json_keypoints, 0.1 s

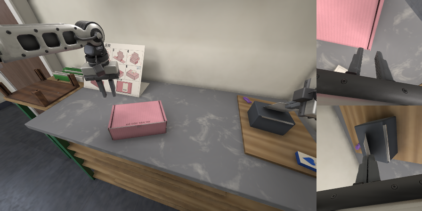R 340 -531 964, 54 -40 -74, -60 44 -67, 0. L 554 99 958, 3 0 -100, 4 100 0, 26. Base. Head -11 39. Camera 124 -17 1217, 76 -15 -63, -20 -98 0
{"right": {"points": [275.6, -483.6, 1053.6, 346.1, -535.6, 971.0, 334.0, -526.6, 957.5]}, "left": {"points": [550.1, 98.8, 1077.9, 554.5, 121.6, 957.9, 552.9, 75.6, 957.9]}, "base": [0.0, 0.0, 0.000], "head": [-0.200, 0.680]}

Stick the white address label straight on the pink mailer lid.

{"right": {"points": [275.0, -482.3, 1082.7, 346.1, -534.9, 1000.8, 332.5, -524.9, 985.7]}, "left": {"points": [549.9, 98.8, 1077.6, 554.3, 121.6, 957.6, 552.7, 75.7, 957.7]}, "base": [0.1, 0.0, 0.000], "head": [-0.198, 0.680]}
